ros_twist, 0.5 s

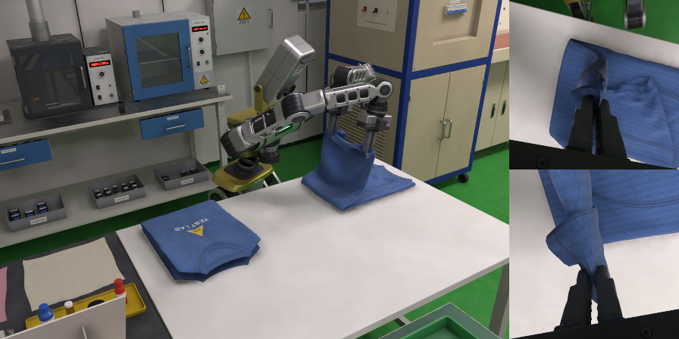R 491 -31 207, -7 -19 -98, 36 91 -20, 8. L 308 37 208, -7 -19 -98, 35 91 -20, 5. Base. Camera 1158 -1415 854, -59 69 -43, 77 64 -3

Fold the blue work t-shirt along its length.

right_twist: {linear: {x: -0.013, y: -0.045, z: 0.000}, angular: {x: 0.00, y: 0.01, z: -0.08}}
right_gripper: {position: 0.007}
left_twist: {linear: {x: -0.005, y: -0.027, z: -0.001}, angular: {x: 0.00, y: 0.01, z: -0.09}}
left_gripper: {position: 0.005}
cmd_vel: {linear: {x: 0.008, y: 0.000}, angular: {z: 0.111}}
